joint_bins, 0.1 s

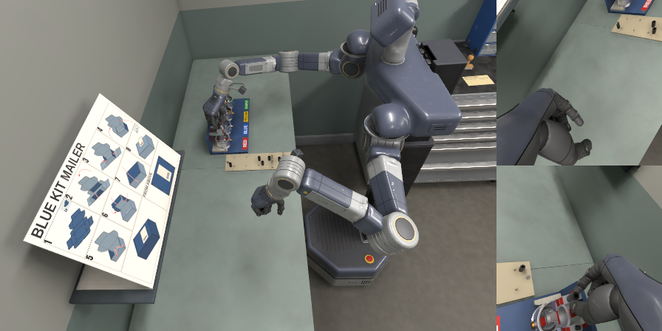R joints 28 77 -66 62 79 -68 -20, 646 -117 158, 1 1 -100, 68 73 2, 0, tips 13 36 125, 17 59 125, 7 44 74, -10 41 66, -22 40 59. L joints 78 87 -63 96 92 -96 -7, 419 372 241, -24 11 -96, -88 40 26, 12, tips 15 -27 124, 15 -65 125, 7 -43 74, -10 -40 66, -22 -39 60. Torso joints 591. Base. Camera 410 880 1074, 8 -64 -77, -100 -2 -9

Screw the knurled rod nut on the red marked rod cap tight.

128 128 128 128 128 128 128 2 127 124 129 127 132 129 128 128 128 128 128 128 128 128 128 128 128 128 128 128 128 128 31 128 128 128 128 128 128 128 128 128 128 128 128 128 128 128 128 128 128 128
